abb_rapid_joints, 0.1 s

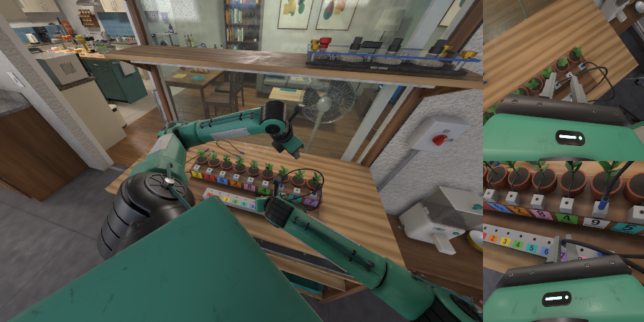R joints 61 -7 -96 94 25 -61 57, 431 307 91, 39 58 -72, 82 -57 -1, 11. L joints 48 63 -38 130 61 -86 42, 545 301 292, 55 -12 -83, -20 -98 1, 30. Torso joints 767. Base. Head 51 43. Camera 107 67 683, 46 56 -69, 78 -63 0
T_ROB_R: MoveAbsJ [60.7,-7.2,-96.3,94.1,25.5,-61.5,57.2], vmax, fine, tool0;
T_ROB_R: g_MoveTo 11.3;
T_ROB_L: MoveAbsJ [48.4,63.3,-37.7,129.7,61.3,-86.3,41.8], vmax, fine, tool0;
T_ROB_L: g_MoveTo 30.0;
Set_torso [767.4];
Set_base [0.0,0.0,0.0];
Set_head [50.9,43.2];

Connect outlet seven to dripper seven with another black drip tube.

T_ROB_R: MoveAbsJ [60.0,-7.3,-96.7,93.4,24.8,-60.9,57.3], vmax, fine, tool0;
T_ROB_R: g_MoveTo 0.3;
Set_head [50.8,43.2];
